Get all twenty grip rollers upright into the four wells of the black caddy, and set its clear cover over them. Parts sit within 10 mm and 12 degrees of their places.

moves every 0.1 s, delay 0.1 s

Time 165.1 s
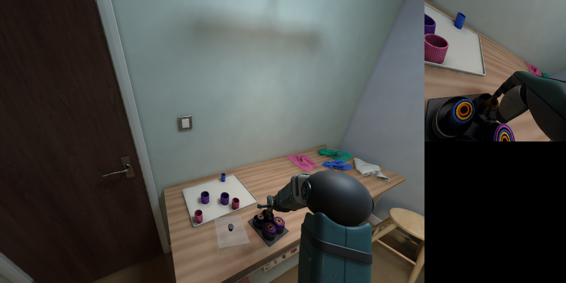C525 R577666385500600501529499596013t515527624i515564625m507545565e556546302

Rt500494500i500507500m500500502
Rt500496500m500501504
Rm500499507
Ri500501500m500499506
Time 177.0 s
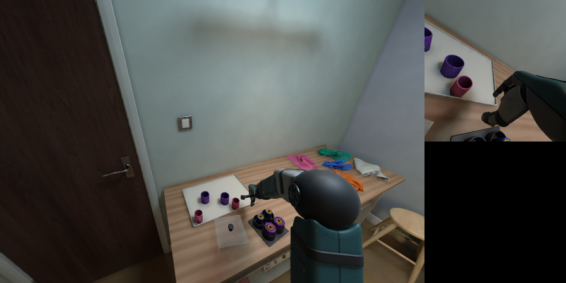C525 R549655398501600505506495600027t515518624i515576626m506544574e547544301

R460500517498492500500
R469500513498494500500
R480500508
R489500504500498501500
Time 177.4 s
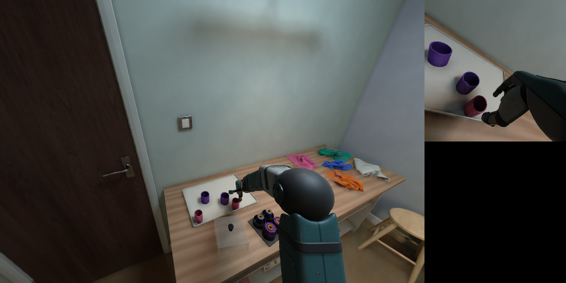C525 R537655403500600501498499600027t515518624i515576626m506544574e543547305

R495500501500499500500
hold
hold
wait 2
R500504500t500495500i500505500
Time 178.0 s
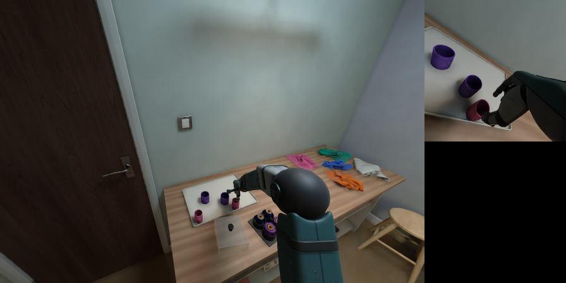C525 R535655404500600501496499600027t515518624i515576626m506544574e542547305

R500510500
R500514500
R500516500
R500517499
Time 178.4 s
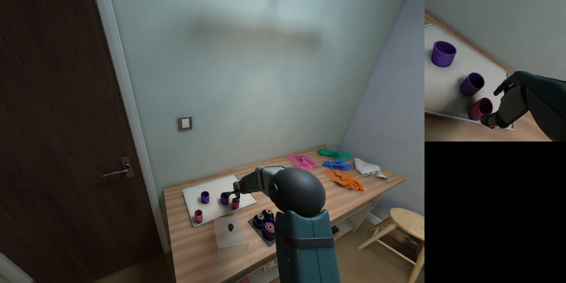C525 R535659404500600501496499600034t515513624i515581626m506544574e542549307

R500517499
R500514500
R500509501
R500504500
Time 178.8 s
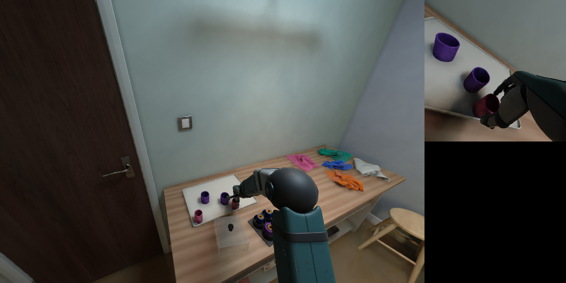C525 R535666403500600501496499600035t515513624i515581626m506544574e542551311

R500501500
hold
R500500500
Rt500506500i500495500
hold
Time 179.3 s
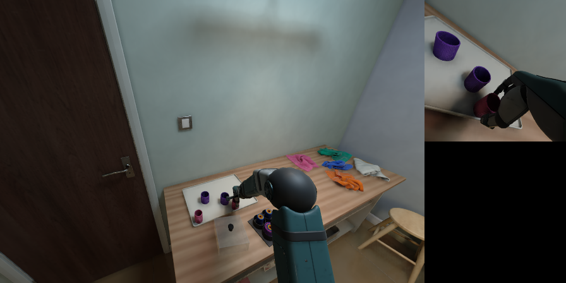C525 R535666403500600501496499600034t515513624i515581626m506544574e542552312

Rt500506500i500495500
Rt500504500i500495500
Rt500504500i500494500
Rt500501500i500498500
Rt501505499i501495499m500500499
Rt500510498i501491498m500500497
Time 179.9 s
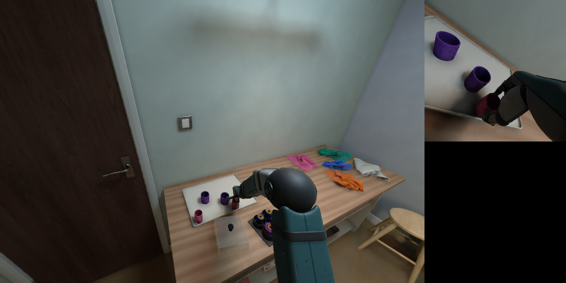C525 R535666403500600501496499600026t515519625i515575626m506544574e542552312

R500499500t501511498i501490498
R500492500t501511498i501489498m500500497
R500483500m500500497
R500468500m500500497
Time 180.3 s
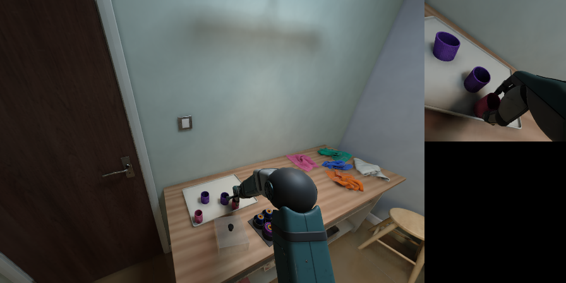C525 R535665403500600501496499600024t515520624i515574625m506544571e542551311

R502457498m500500497
R512459488500503500500
R524469477500505500500m500500497
R533482470500507500500
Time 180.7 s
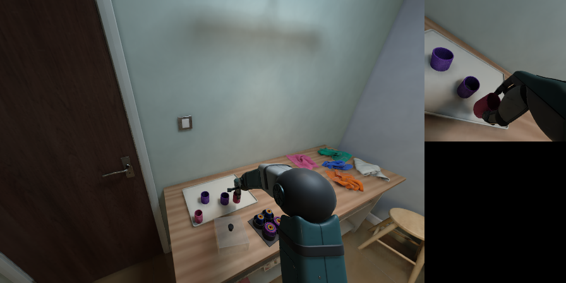C525 R538648400500600502499498600024t515520624i515574625m506544567e544543298

R538492466500508500500m500500497
R540498464499509500500
R539500465499509500500
R533501471500508500500m500501499
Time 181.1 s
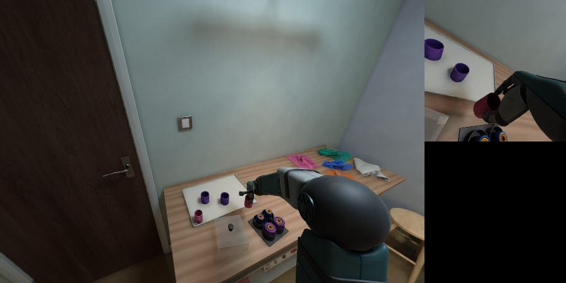C525 R552645387500600502510498600024t515520624i515574625m506544564e546538288

R527501477500506500500
R518500485499504499500
R511500492499502500500
hold
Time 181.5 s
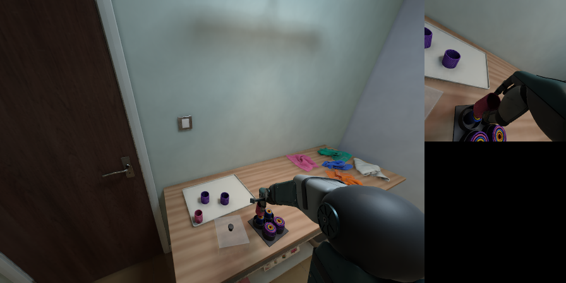C525 R563645377500600502519498598024t515520624i515574625m506545563e548536281

hold
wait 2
R501500500500500500500
hold
hold
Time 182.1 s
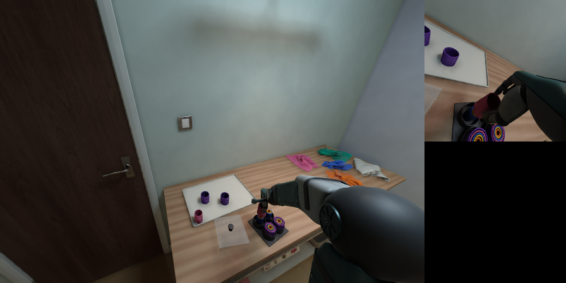C525 R564645377500600501520498598024t515520624i515574625m506545563e548536281

hold
R500506500
R500513500500499499500
R500517500
R500518500
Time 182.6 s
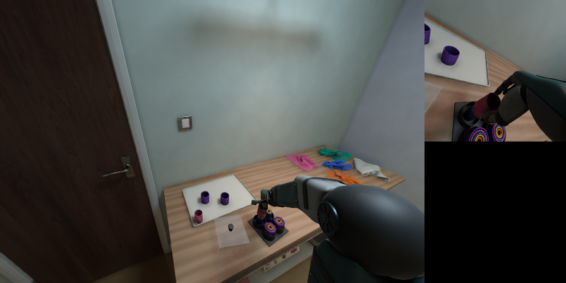C525 R564647377501600502519498598024t515520624i515574625m506545563e548537282

R499521499
R499525499
R499527500
R499526500
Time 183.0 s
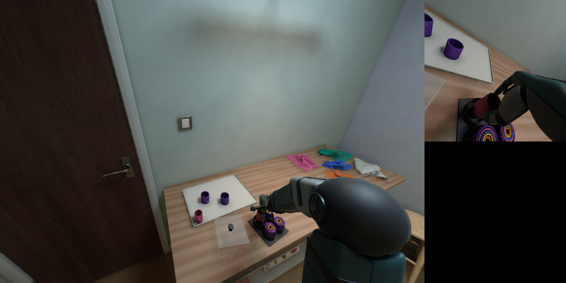C525 R563658377501600501519498598024t515520624i515574625m506545563e550540291

R499520500
R499513500
hold
hold
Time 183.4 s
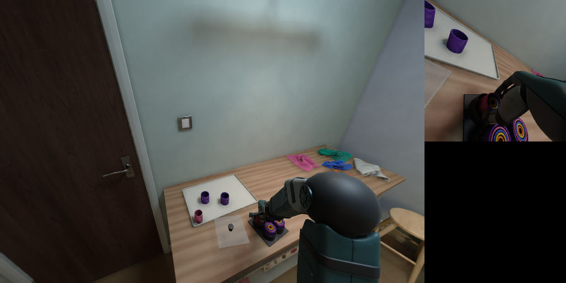C525 R563666377501600501519498598024t515520624i515574625m506545563e551542296

R500500499
R500500499500500500500
R500500500t501508499i501492499
Rt500503500i500497500
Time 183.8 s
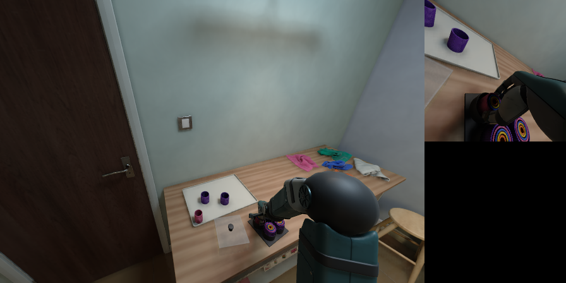C525 R563666376501600502519498598025t515520624i515574626m506545563e551542296

Rt500499500i500501500
Rt500497500i500503500
Rt500495500i500505500
Rt500494500i500506500m500499505
Rt500496500i500504500m500500506
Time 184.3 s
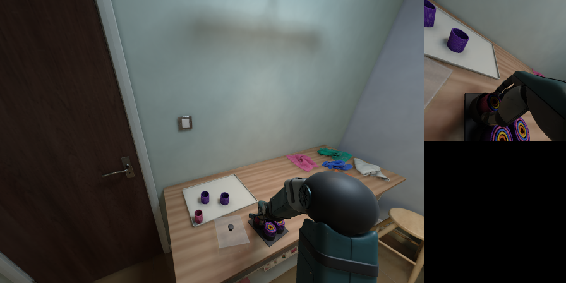C525 R563666376501600502519498598031t515516624i515578626m506545563e551542296

Rm500500506
R500498500m500500506
R500492500m500499505
R499482500m500499504
